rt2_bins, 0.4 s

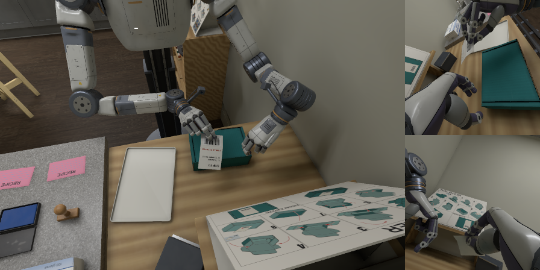R 514 122 182, 82 41 -40, 47 -8 88, 0, tips 15 40 124, 24 49 125, 6 55 123, -10 43 56, -22 42 51. L 544 272 123, -3 3 -100, -38 92 4, 42, tips 15 -19 124, 24 -75 125, 6 -75 125, -10 -40 66, -22 -40 59. Base. Camera 899 -7 747, -57 15 -81, 23 97 2

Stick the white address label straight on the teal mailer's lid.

0 91 143 113 127 127 139 255 128 128 128 128 128 128 128 128 128 128 128 128 128 128 128 120 123 127 125 122 77 145 128 128 128 128 128 128 128 128 128 128 128 128 128 128 128 128 128 128
